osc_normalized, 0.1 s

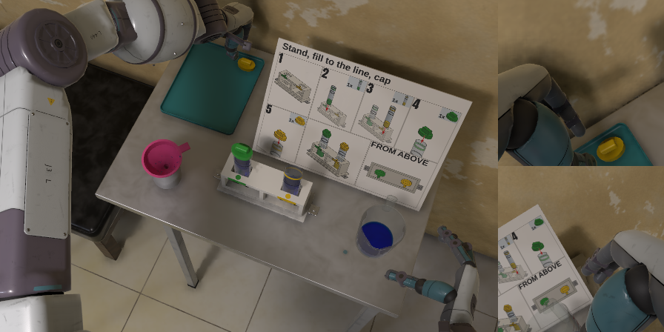R 692 -3 151, 13 86 -49, 99 -14 2, 119, tips 21 -12 152, 30 128 154, 5 128 155. L 818 650 89, -1 -1 -100, -93 -37 1, 13, tips 21 -34 154, 23 -81 155, 9 -55 92. Camera 226 3 1281, 29 30 -91, 71 -70 -1

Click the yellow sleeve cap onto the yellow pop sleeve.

[0.000, 0.000, 0.000, 0.000, 0.000, 0.000, -1.00, 0.000, 0.000, 0.000, 0.000, 0.000, 0.000, 0.000, 0.000, 0.000, 0.000, 0.000, 0.000, 0.000, 0.000, 0.000, 0.78, 0.000, 0.000, 0.000, 0.000, 0.000, 0.000, 0.000, 0.000, 0.000]
